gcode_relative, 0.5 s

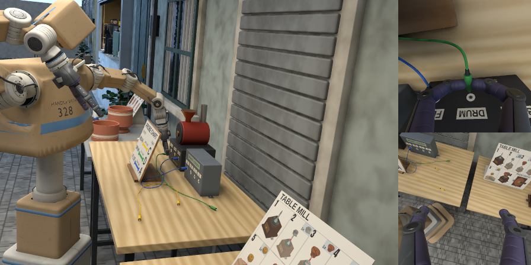R 289 -259 468, 47 35 -81, 67 -74 7, 126, tips 0 -74 146, 0 74 147. L 280 700 57, 23 5 -97, -40 91 -5, 6, tips 0 18 130, 0 -5 130. Base. Camera 806 -1353 710, -17 96 -23, 98 19 9

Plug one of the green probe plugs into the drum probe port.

T1 G91 G1 X0.3 Y0.0 Z-0.1
T2 G91 G1 X3.0 Y2.1 Z-3.0 A2.1 B0.1 C4.7 S0.0
T2 M100 (thumb) 0.0 9.2 6.2
T2 M100 (index) 0.0 -10.5 11.0
